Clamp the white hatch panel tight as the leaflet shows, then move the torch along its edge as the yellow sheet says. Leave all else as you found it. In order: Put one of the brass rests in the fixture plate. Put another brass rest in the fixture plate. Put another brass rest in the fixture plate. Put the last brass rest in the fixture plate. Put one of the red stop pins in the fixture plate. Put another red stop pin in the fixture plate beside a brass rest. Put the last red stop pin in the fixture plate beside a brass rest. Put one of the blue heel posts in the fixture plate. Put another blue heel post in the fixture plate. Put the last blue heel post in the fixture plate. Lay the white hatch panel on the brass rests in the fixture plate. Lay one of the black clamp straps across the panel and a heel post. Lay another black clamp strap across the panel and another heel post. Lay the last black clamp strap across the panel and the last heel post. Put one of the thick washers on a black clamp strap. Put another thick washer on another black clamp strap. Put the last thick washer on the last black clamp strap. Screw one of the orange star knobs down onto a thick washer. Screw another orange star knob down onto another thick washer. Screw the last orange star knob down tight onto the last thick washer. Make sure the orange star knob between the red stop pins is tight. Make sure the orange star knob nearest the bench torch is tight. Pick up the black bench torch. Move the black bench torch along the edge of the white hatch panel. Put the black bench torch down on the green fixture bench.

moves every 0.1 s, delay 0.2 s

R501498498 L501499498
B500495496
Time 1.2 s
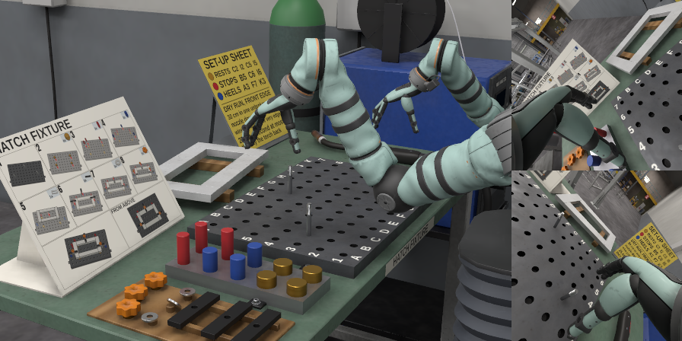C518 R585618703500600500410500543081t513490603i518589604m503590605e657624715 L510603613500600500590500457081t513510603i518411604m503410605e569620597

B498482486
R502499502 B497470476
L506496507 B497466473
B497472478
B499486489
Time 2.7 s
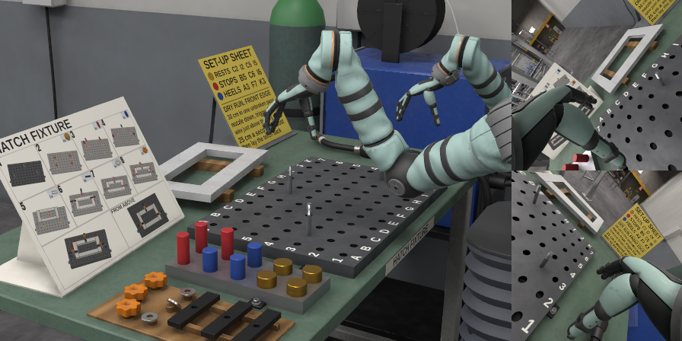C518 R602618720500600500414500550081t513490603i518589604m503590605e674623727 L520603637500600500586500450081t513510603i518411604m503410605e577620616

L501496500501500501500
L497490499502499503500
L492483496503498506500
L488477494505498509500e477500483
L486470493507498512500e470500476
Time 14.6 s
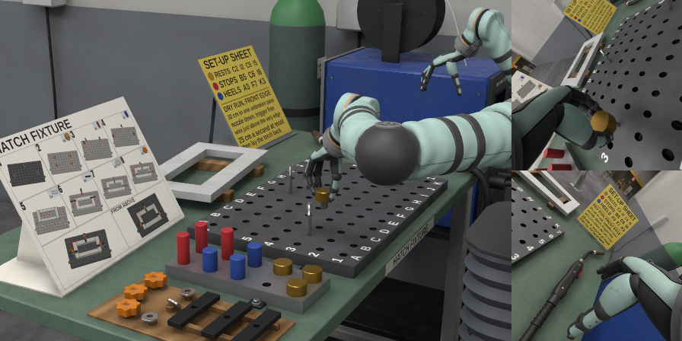C518 R623606750500600500418500557081t513490603i518589604m503590605e691617729 L537628614500600500555500417029t512481604i518439605m503440605e549579520

L515516513501507500500
L513526511500503499500
L510528508
L505520503
L502511499t503482495m501506498
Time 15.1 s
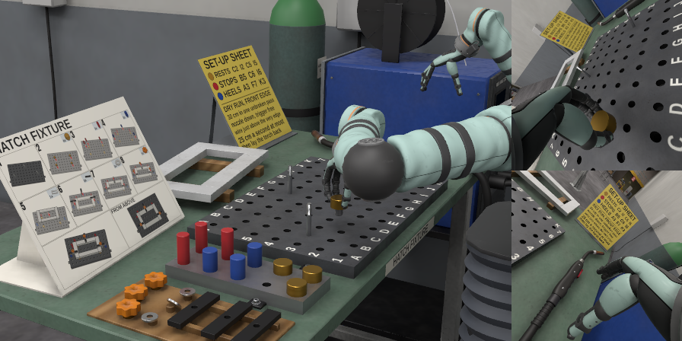C518 R623606750500600500418500557081t513490603i518589604m503590605e691616729 L545637622501600500538500408029t512481604i518439605m503440605e545588527

hold
L501499499
hold
hold
L500498499
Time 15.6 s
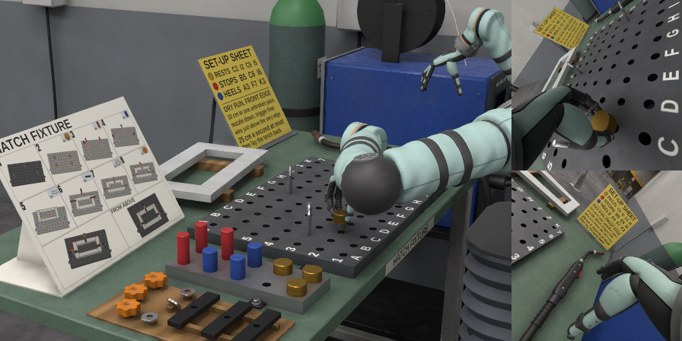C518 R623606750500600500418500557081t513490603i518589604m503590605e691616729 L546643623501600500538500408029t513481604i518439605m504440605e545593528

L500499499
L500501499
L500504499
L501506499
L501508499
L501509499
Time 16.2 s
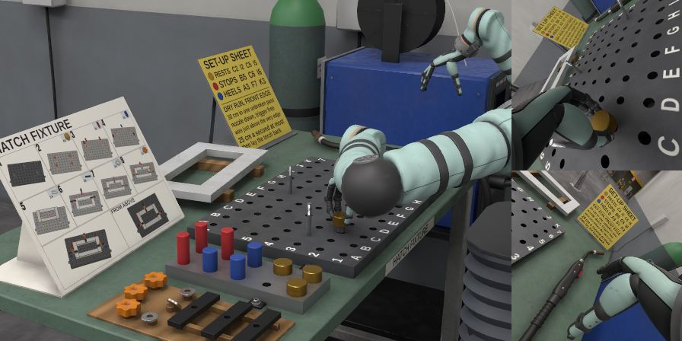C518 R623606750500600500418500557081t513490603i518589604m503590605e691616729 L546645623501600500538500408029t514481604i518439605m504440605e545594528

L501507499
L501503499t500482495i498513497
hold
hold
Lt501486497i500510498m500504499
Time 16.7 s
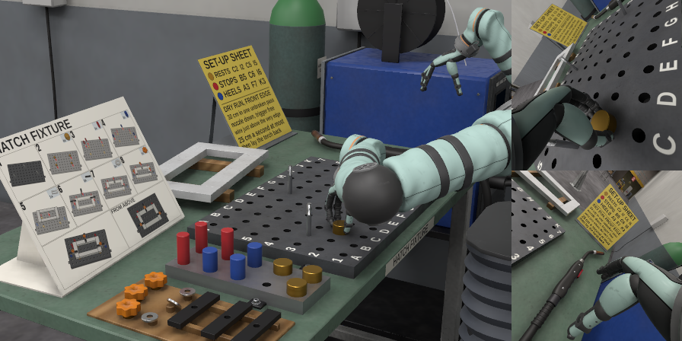C518 R623606750500600500418500557081t513490603i518589604m503590605e691616729 L546649623501600500538500408029t513481604i518439605m504440605e546597528

Lt500495499i500503499m500502499
Lt500501500i501500500m500499500
Lt500501500i500499500m500499500
L501499499t500502500i500498500m500498500
Lt500502500i500497500m500497500
Lt500506500i500494500m500494500
Lt500507500i500494500m500493500
Lm500494500
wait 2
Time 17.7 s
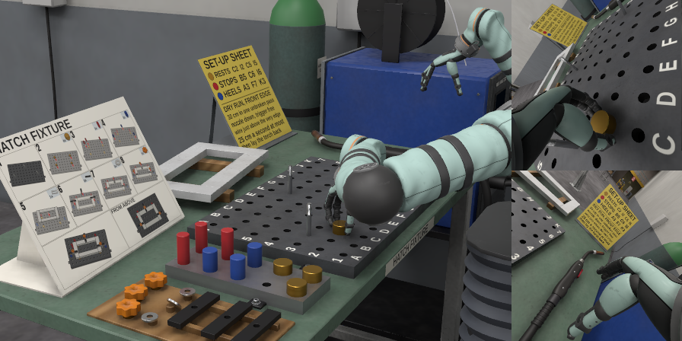C518 R623606750500600500418500557081t513490603i518589604m503590605e691616729 L546649623501600500538500408040t513486604i518434606m503435605e546597528

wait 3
L500497499
L500492499
L500486499
L499474498
L496464497
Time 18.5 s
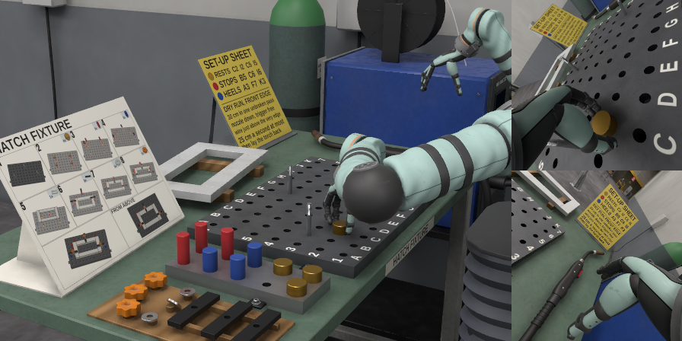C518 R623606750500600500418500557081t513490603i518589604m503590605e691616729 L546649623501600500538500408048t513491604i518431605m503431605e546596528

L489466494500499500500
L484473490500497500500
L483481490500491500500
L484489491500486500500
L483493490500483501500
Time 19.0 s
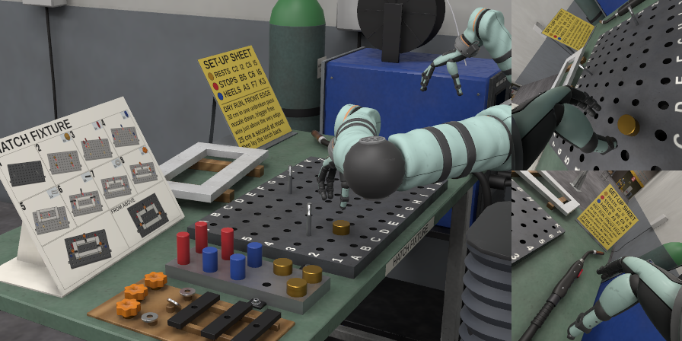C518 R623606750500600500418500557081t513490603i518589604m503590605e691616729 L542634621501600500540500408048t513491604i518430605m503430605e546585525

L481494489500482501500
L479496488500483500500
L478498486500483500500
L477499483500482500500
L478499481500482500500
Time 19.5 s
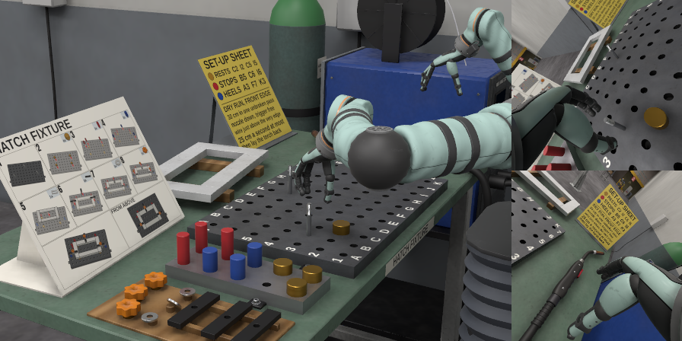C518 R623606750500600500418500557081t513490603i518589604m503590605e691616729 L530629615501600500566500425048t513491604i518430605m503430605e547581523

L482499479500482501500
L485498477500482501500
L488498475500483500500
L491499473499483500500
L494499471499482501500
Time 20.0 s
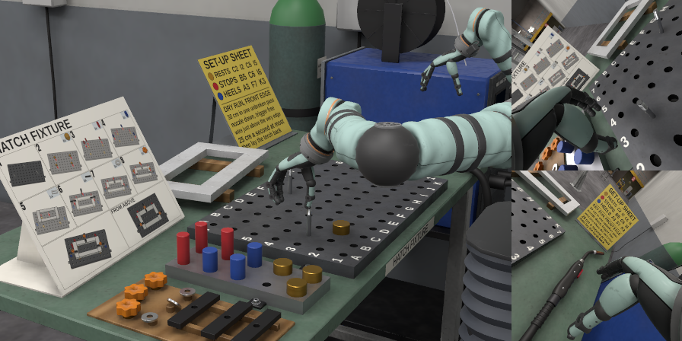C518 R623606750500600500418500557081t513490603i518589604m503590605e691616729 L519629605500600501588500452048t513491604i518430605m503430605e550578519

L496499471500482501500
L498501474500483500500
L498502477499483500500
L498504480499483500500
L499507482500484500500
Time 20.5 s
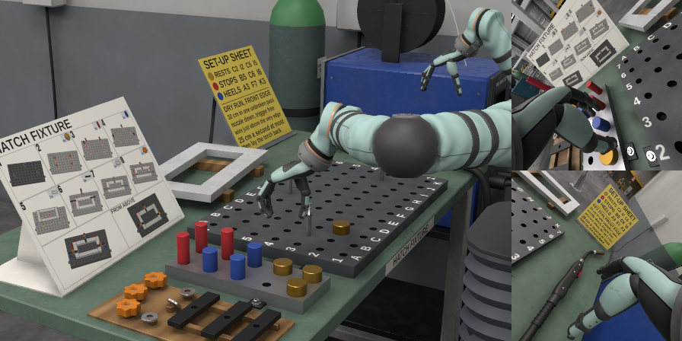C518 R623606750500600500418500557081t513490603i518589604m503590605e691616729 L516630590500600501599500483048t513491604i518430605m503430605e555574513

L499513480500489500500
L499520479500494500500
L499529484
L500534491
L500527496
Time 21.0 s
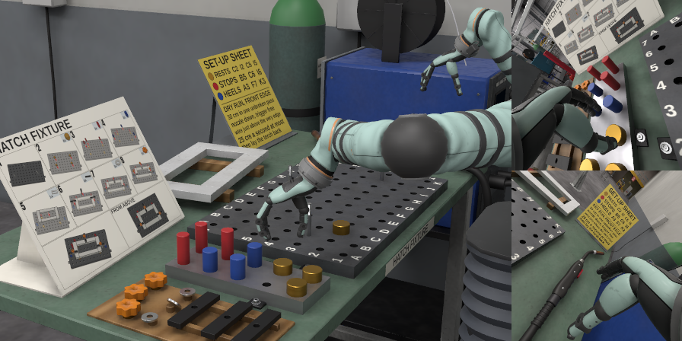C518 R623606750500600500418500557081t513490603i518589604m503590605e691616729 L514636579500600501600500508048t513491604i518430605m503430605e557573510

L501517498
L501507499
L501500500
hold
hold
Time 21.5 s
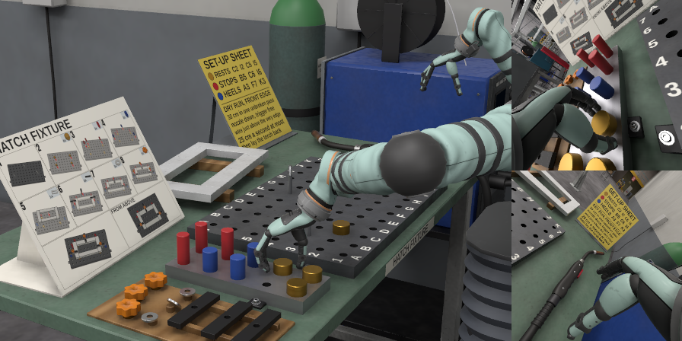C518 R623606750500600500418500557081t513490603i518589604m503590605e691616729 L514649576500600501600500508048t513491604i518430605m503430605e557579510

Lt500496500i500502500m500503500
Lt500491500i500508500m500508500
L501499500t500498500i500503500m500503500
Lt500492499i500504499m500502499
Lt500499500i500502500m500502500
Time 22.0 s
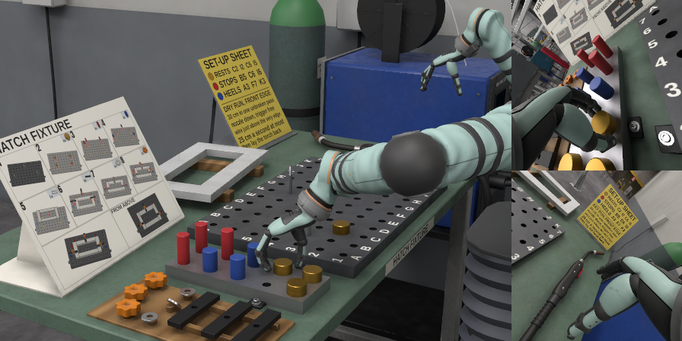C518 R623606750500600500418500557081t513490603i518589604m503590605e691616729 L514649577500600501600500508039t513486605i518434606m503435605e557579510

Lt500496500i500505500m500504500
Lt500502500
Li500505500m500504500
L501499499t500495499i500504499m500501500
Lt501488498i500507498m500502499
hold
Lt501489498i499507498
Lt501487497i499509498m500503499
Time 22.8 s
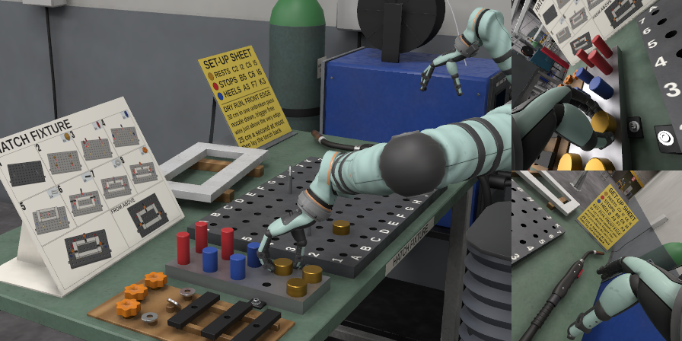C518 R623606750500600500418500557081t513490603i518589604m503590605e691616729 L514649577500600501600500508031t513483604i518439605m503440605e557579510

Lt501485497i499511498m500504499
hold
Lt501484496i500512497m500505499
hold
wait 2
L501495500
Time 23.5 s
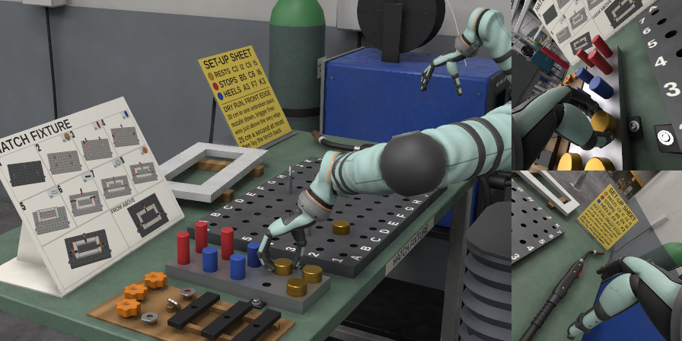C518 R623606750500600500418500557081t513490603i518589604m503590605e691616729 L514649577500600501600500508029t513481604i518440605m503440604e557579510

L501491500
L501488499
L501487499
L501486499t501483496i499512497
L501486500t502481495i499514497m501506499
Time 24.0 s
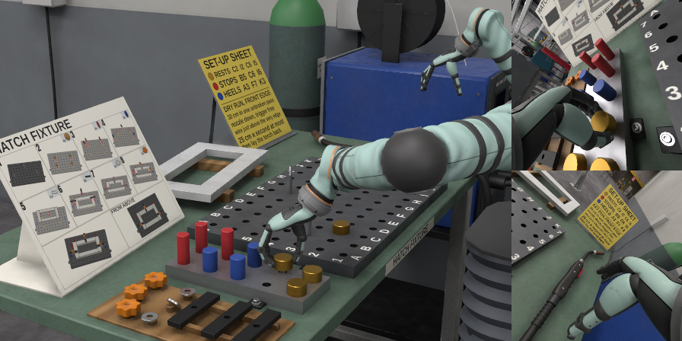C518 R623606750500600500418500557081t513490603i518589604m503590605e691616729 L514646576500600501600500508029t513481604i519440605m503440605e557578509

L501491500t502478494i499515496m501506498
Lt502477493i499516496m501507498
hold
hold
L501491500t502479494
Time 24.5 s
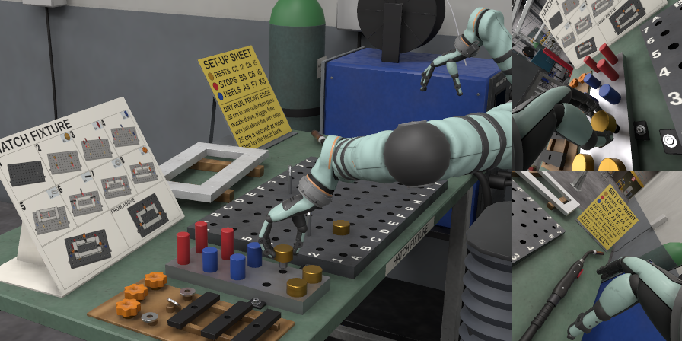C518 R623606750500600500418500557081t513490603i518589604m503590605e691616729 L514642577500600501600500508029t513481604i519440605m504440605e558575509

L501483501
L502472506t502480494i498514496m500506498
L504464512t502481495i498513497
L506464521499501500500t502482496m500505499
L508470529499504500500i499512497
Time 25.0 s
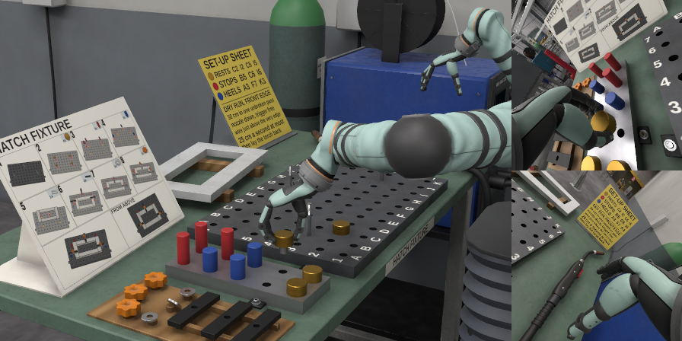C518 R623606750500600500418500557081t513490603i518589604m503590605e691616729 L515634579500600501600500508029t512481604i518440605m504440605e558573509

L508478531500509500500t502483496e485502517
L508486530500514500500t502484496i500512497e488502515
L509491534500517500500t502485496i500511497m500504498
L511494540501518500500t501486496
L513496546501517500500
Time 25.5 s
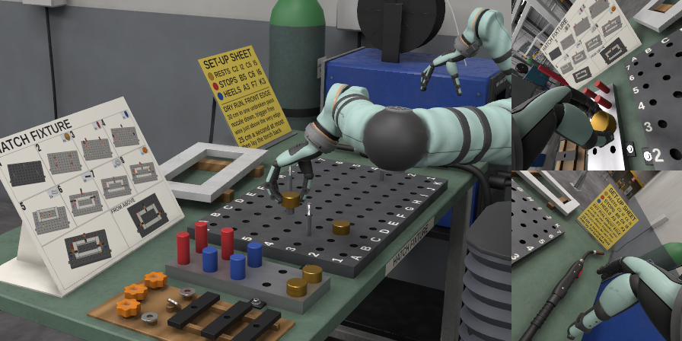C518 R623606750500600500418500557081t513490603i518589604m503590605e691616729 L518622595500600500600500492029t513482604i518440605m503440605e551573517

L515498549500516500500t501483496i499512497
L518499550500517500500t502478493i499515496m500506498
L520498549501517500500t502477493
L522497547501517500500t502476492i499517495m501507498
L524498546501517500500t502476493
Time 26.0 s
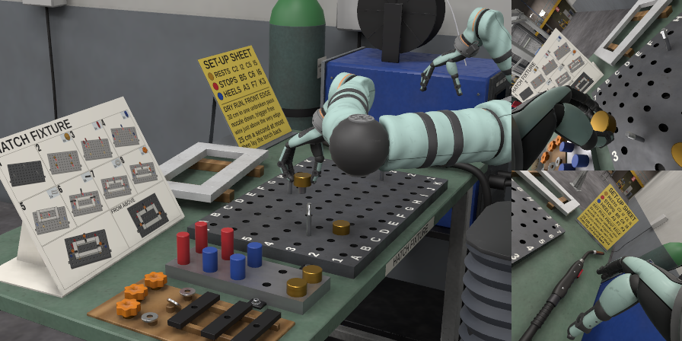C518 R623606750500600500418500557081t513490603i518589604m503590605e691616729 L526621621500600499592499460029t513482604i518440605m503440604e541580535

L527498545501517500500
L529498544501517500500
L531499542501517500500t502478494i500516496
L533498540501517500500t501480495i500514497m500506499
L535498538501517500500t501481495i499513497
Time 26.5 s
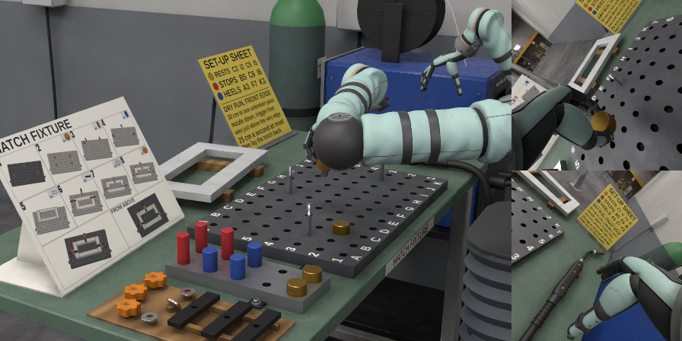C518 R623606750500600500418500557081t513490603i518589604m503590605e691616729 L538621644500600499576499435029t513481604i518440605m504440604e537585557

L537498537501517500500t501482495i499512497m500505499
L539498536501517499500t501485496i499511497
L539499534501516499500t501486497i499510498m500504499
L537500529501516500500t501487497
L534502525501517500500t501486497
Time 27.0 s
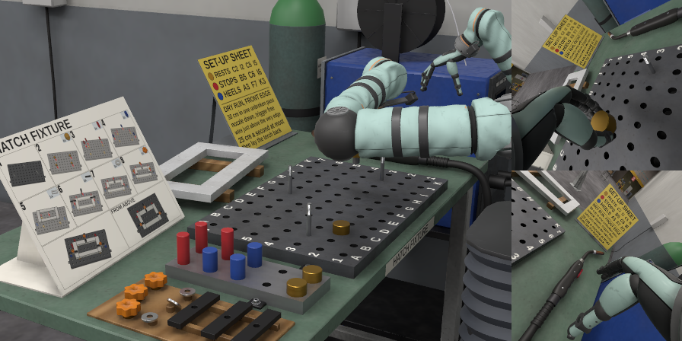C518 R623606750500600500418500557081t513490603i518589604m503590605e691616729 L560621669500600499549499413029t513481604i518440605m503440605e539588579

L529504521501518500500
L525508518501516499500e511518518
L524516518501510499500
L524525518501504500500
L519533513
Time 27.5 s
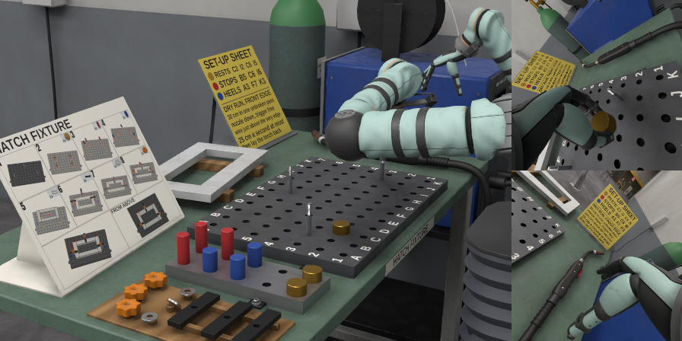C518 R623606750500600500418500557081t513490603i518589604m503590605e691616729 L576624681500600499522499402029t513482604i518439606m503440605e545593594

L512536507501500500500
L506528502
L501517499
L500507498
L500501498
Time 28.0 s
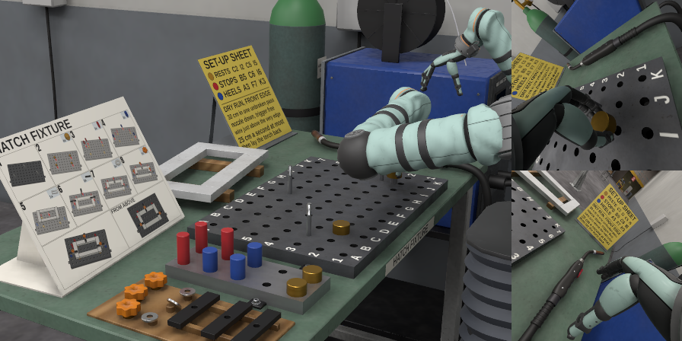C518 R623606750500600500418500557081t513490603i518589604m503590605e691616729 L584642688500600499518499402029t513482604i518439606m503440605e552604600

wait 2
L500498499
hold
L500499499
L501502498
L501505498
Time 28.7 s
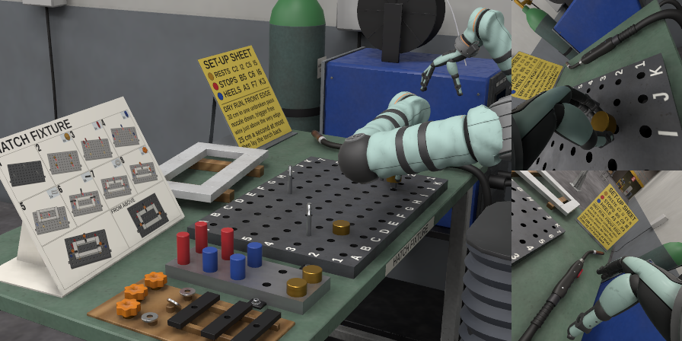C518 R623606750500600500418500557081t513490603i518589604m503590605e691616729 L584643688500600500518500402029t513482604i518439606m503440605e552606600

L500507499
L500508499
L500508498
L500506498
hold
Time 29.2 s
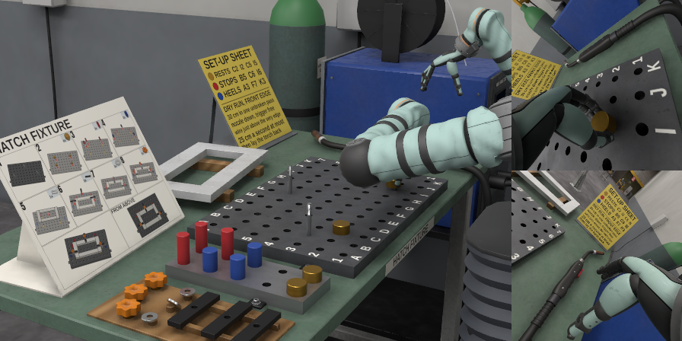C518 R623606750500600500418500557081t513490603i518589604m503590605e691616729 L584647688500600500518500402029t513482604i518440606m503440605e553608599

hold
L501499499t500489498i500508498m501503499
Lt500496500i500503500m500501500
L500499499t500501500i500499500m500499500
Lt500501500i500498500
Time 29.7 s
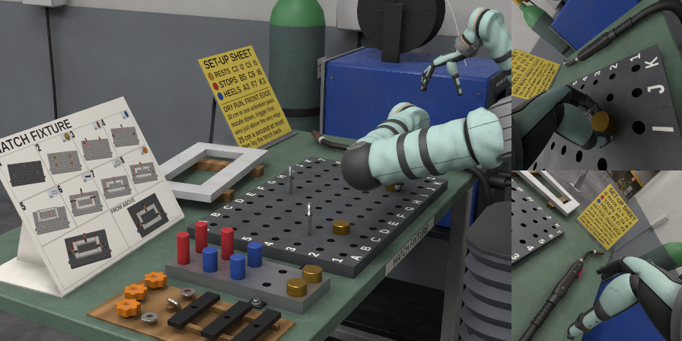C518 R623606750500600500418500557081t513490603i518589604m503590605e691616729 L584649688500600500518500402029t513482604i518440606m503440605e553609599

Lt500501500i500498500m500498500
Lt500502500i500497500m500497500
Lt500505500i500495500m500494500
Lt500508500i500493500m500492500
Lt500506500
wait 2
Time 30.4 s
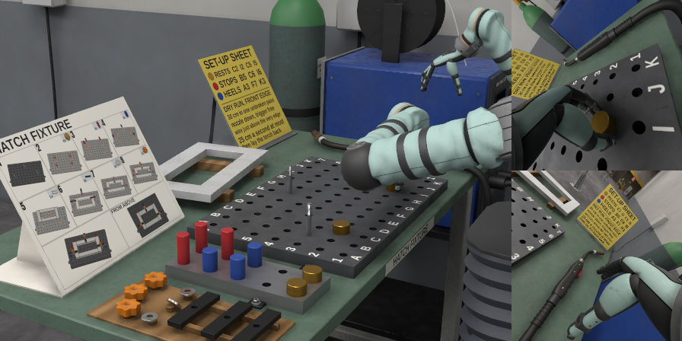C518 R623606750500600500418500557081t513490603i518589604m503590605e691616729 L584649688500600500518500402042t512488605i518434606m503434605e553609599

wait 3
L501497498
L501492499
L500485499
L496473496
L491464493
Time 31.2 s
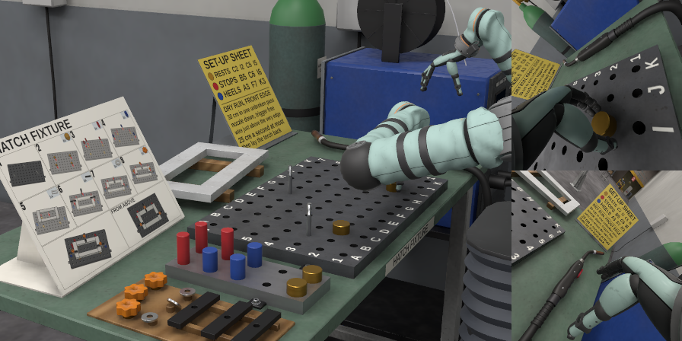C518 R623606750500600500418500557081t513490603i518589604m503590605e691616729 L584648688500600500518500402048t512491605i518430606m503430605e553609599

L480465486
L469471479500498500500
L464480475500492500500
L462488474500487500500
L460493473500486500500
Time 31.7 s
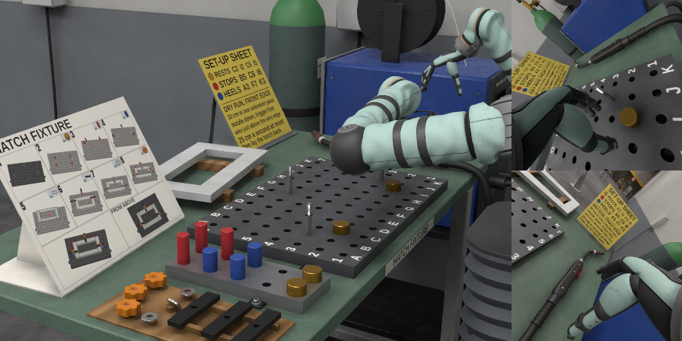C518 R623606750500600500418500557081t513490603i518589604m503590605e691616729 L575632683500600500519500402049t512491605i518430606m503430605e546599593

L458496471499486500500
L457498469499487500500
L458499468500489500500
L459499465500489500500
L461498463500488500500
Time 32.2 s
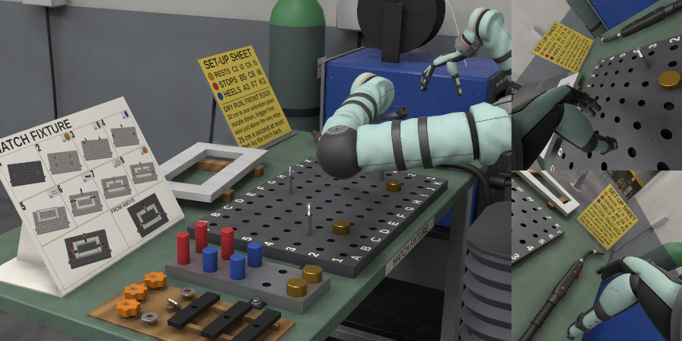C518 R623606750500600500418500557081t513490603i518589604m503590605e691616729 L553629668501600500543500410049t512491605i518430606m503430605e539596576

L465499461499488500500
L467499458499488501500
L470498456500487501500
L473499454500487500500
L477499452499488500500
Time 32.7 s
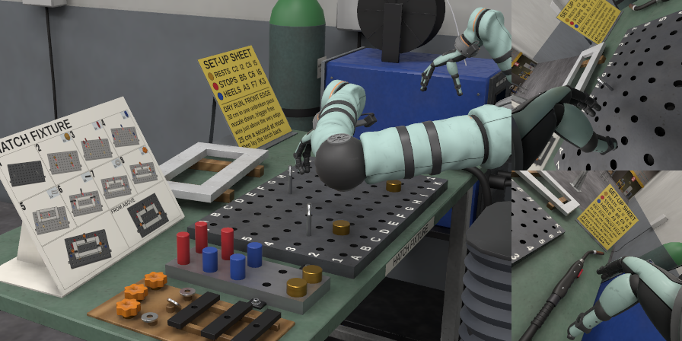C518 R623606750500600500418500557081t513490603i518589604m503590605e691616729 L532629647500600500562500421049t512491605i518430606m503430605e538593554

L480499450499488500500
L484499449500487500500
L487499448500487500500
L491498448499488500500
L495499447499489500500
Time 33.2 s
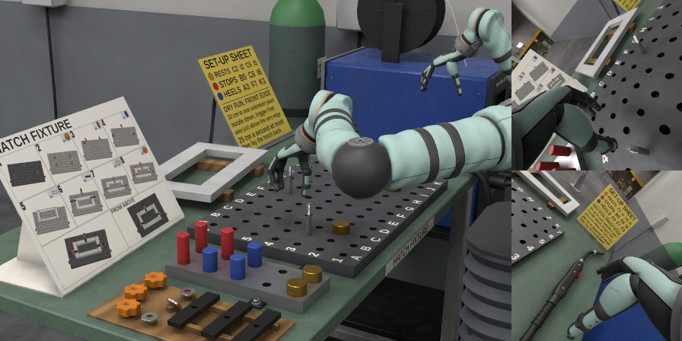C518 R623606750500600500418500557081t513490603i518589604m503590605e691616729 L519629621500600501579500439049t512491605i518430606m503430605e543588531

L498499447500489500500
L501499447500488500500
L503499447499488499500
L504500448499488499500
L505503451499486500500
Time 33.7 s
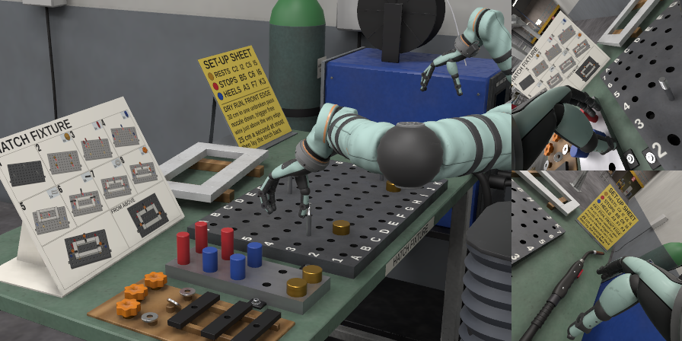C518 R623606750500600500418500557081t513490603i518589604m503590605e691616729 L516629591500600501591501458049t512491605i518430606m503430605e557575509

L505506454499485500500
L505513456500490500500
L504522458500495500500
L504530470
L502535483
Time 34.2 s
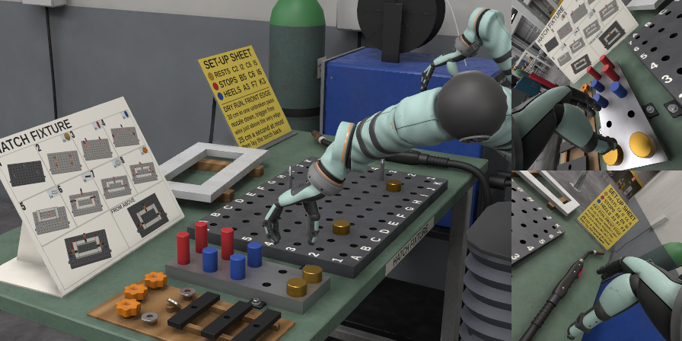C518 R623606750500600500418500557081t513490603i518589604m503590605e690616729 L519633565500600501598501480049t512491605i518430606m503430605e574555501

L501528492
L501517498
L501507500
hold
hold
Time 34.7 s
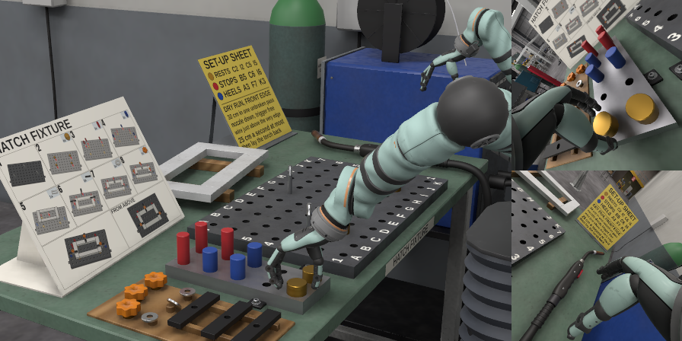C518 R623606750500600500418500557081t513490603i518589604m503590605e690616729 L519649556500600501598500482049t512491605i518430606m503430605e573559501

L501499500
Lt500497500i500502500m500503500
Lt500492500i500508500m500509500
Lt500495500i500506500m500506500
Lt501493499i500504499m500502499
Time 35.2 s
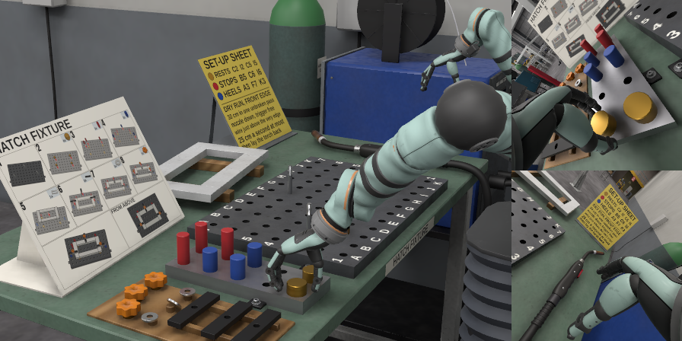C518 R623606750500600500418500557081t513490603i518589604m503590605e690616729 L519649556500600500598500482048t512491605i518431606m503431605e572560501

Lt500499500i500503500m500502500
Lt500496500i500505500m500505500
L501499499t500501500m500504500
Lt500497500i500503500m501500500
Lt501487497i500507498m501501499
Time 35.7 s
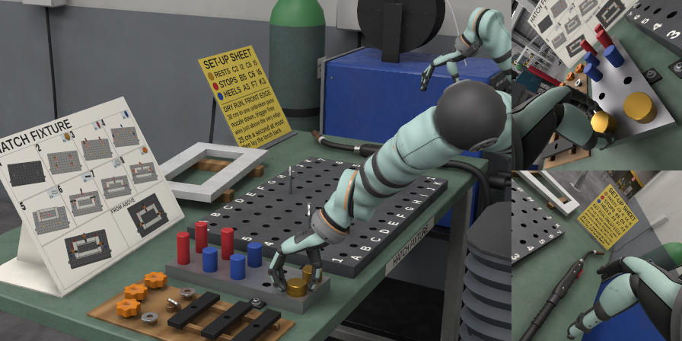C518 R623606750500600500418500557081t513490603i518589604m503590605e690616729 L519649556500600500598500482033t513484605i518438606m503439605e572560501

Lt502478494i499513496m501505498
Lt502476493i499515496m500507498
Lt502476493i499517495m500508498
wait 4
Lt502478494i499516496m500506498
Lt502479494i499515496
L501498500
L501495500t502480494i500514496
L501491500t502481495
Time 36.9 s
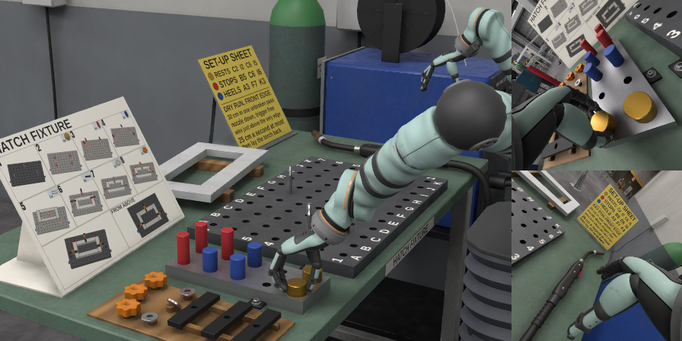C518 R623606750500600500418500557081t513490603i518589604m503590605e690616729 L519649556500600500598500482029t512482604i518440605m503440605e572560501

L501489499m500505499
L501487499i499514497
L501485500
L501486500t502482496i499513497
L501491500
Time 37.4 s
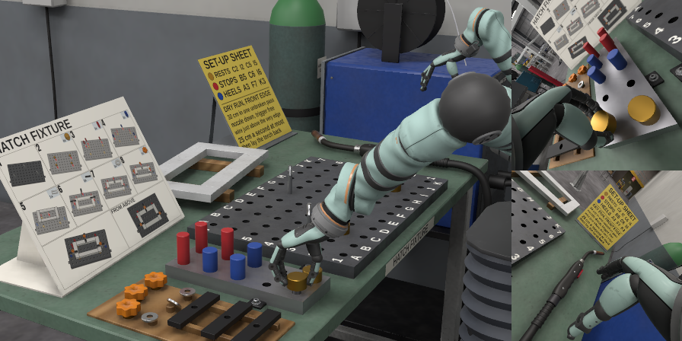C518 R623606750500600500418500557081t513490603i518589604m503590605e691616729 L519646556500600500598500482029t512482604i519440605m503440605e574557501

Lt502484496i499512497
Lt501485497i499511498m501504499
Lt501487497i499510498
L501497499t501488497m501503499
L501492501
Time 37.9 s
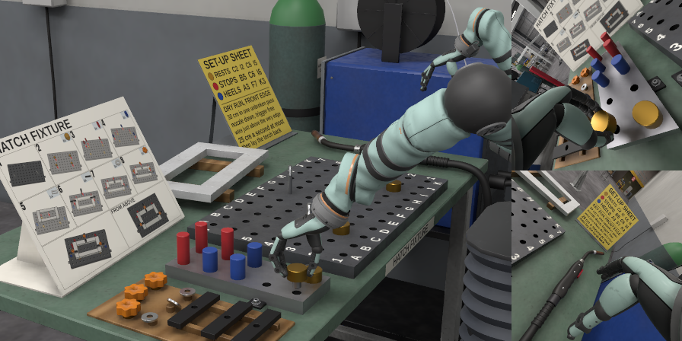C518 R623606750500600500418500557081t513490603i518589604m503590605e690616729 L519642556500600500598500482029t512482605i518439606m503440605e575554501

L501485505t501488498i499509498
L500478516t501487497i499510497
L499475529500501500500t502484497i499512497m500504499
L498479541500505499500t502484496
L498485548500510500500t502482496i499513497m500505499
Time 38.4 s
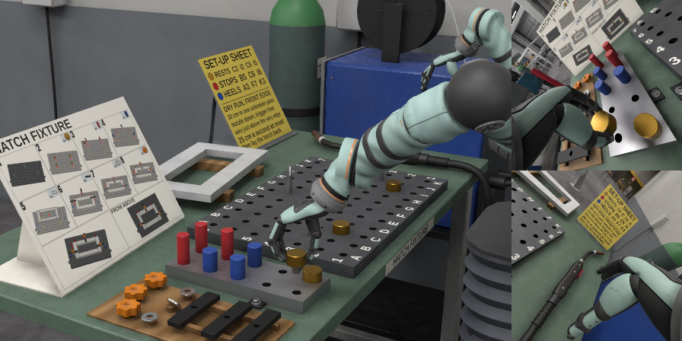C518 R623606750500600500418500557081t513490603i518589604m503590605e691616729 L519637559500600500598500482030t512482605i518440606m504440605e576553501

L497491551500513500500t502482495m500505498
L497495553500513500500
L498497554501511500500t502483496i500512497e464541529
L498497554501510501500e467534534
L498497554501510501500
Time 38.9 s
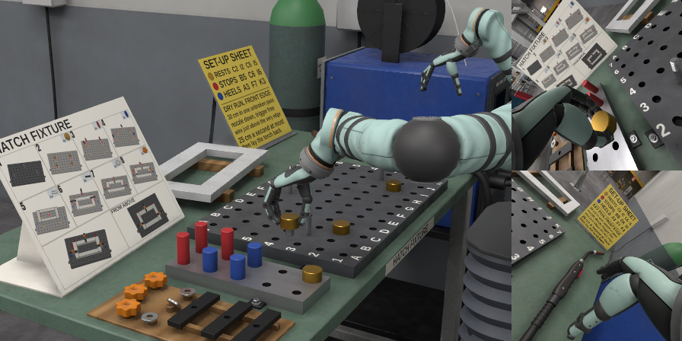C518 R623606750500600500418500557081t513490603i518589604m503590605e690616729 L517630589501600500593499463029t513482604i518440606m503441605e560573507

L498498554501510501500
L498500553500511501500
L497502552500512500500t501484496m501504499
L497505551501512500500
L498509548502511501500
